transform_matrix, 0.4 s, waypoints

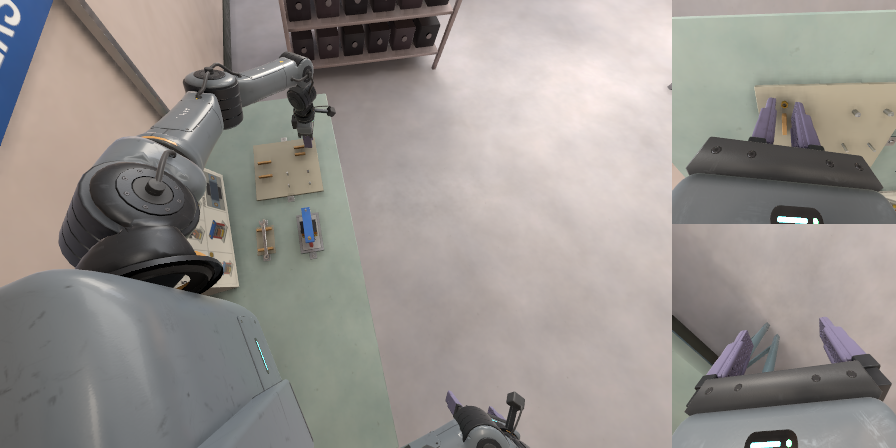R 398 -279 53, 18 15 -97, 68 -73 1, 94. L 396 664 41, 0 0 -100, -50 -86 0, 24. Base. Head 62 69. Camera 186 50 833, 17 32 -93, 88 -47 0
right matrix: 0.709 0.682 0.177 0.398 0.667 -0.731 0.145 -0.279 0.228 0.015 -0.973 0.053; gripper: 0.094
left matrix: 0.864 -0.504 0.003 0.396 -0.504 -0.864 0.001 0.664 0.002 -0.002 -1.000 0.041; gripper: 0.024
base: 0.000 0.000 0.000
head: 1.084 1.199

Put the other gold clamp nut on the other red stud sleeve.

right matrix: 0.709 0.683 0.176 0.398 0.667 -0.731 0.145 -0.279 0.228 0.015 -0.974 0.052
left matrix: 0.837 -0.547 0.002 0.395 -0.547 -0.837 0.000 0.662 0.001 -0.001 -1.000 0.020
head: 1.082 1.199
